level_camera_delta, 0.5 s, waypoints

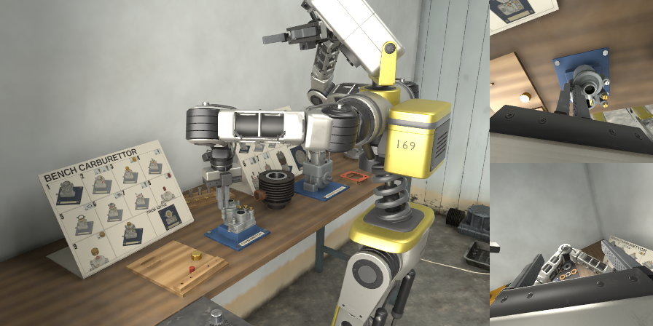R 96 61 1217, -80 7 -60, -59 15 80, 110. L -77 552 1219, 0 100 0, 92 0 38, 7. Base. Camera 1482, -1 33 95, 100 2 0

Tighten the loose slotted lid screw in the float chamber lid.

R500500500 L500501499500633500493 B500500500
